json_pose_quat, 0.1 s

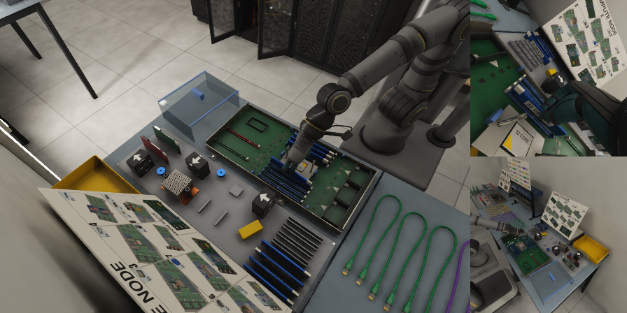R 434 -151 50, 7 -14 -99, 100 -4 7, 1, tips 12 33 105, 18 46 106, 3 47 105. Base. Camera 824 6 684, -42 -40 -81, -63 77 -5
{"arm": {"position": [0.434, -0.151, 0.050], "rotation": [0.073, 0.720, 0.690, -0.024], "gripper": 0.001, "thumb": [0.012, 0.033, 0.105], "index": [0.018, 0.046, 0.106], "middle": [0.003, 0.047, 0.105]}, "base": [0.000, 0.000, 0.000]}

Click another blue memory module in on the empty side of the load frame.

{"arm": {"position": [0.434, -0.151, 0.048], "rotation": [0.073, 0.716, 0.694, -0.024], "gripper": 0.000, "thumb": [0.013, 0.040, 0.103], "index": [0.017, 0.041, 0.104], "middle": [0.003, 0.045, 0.104]}}
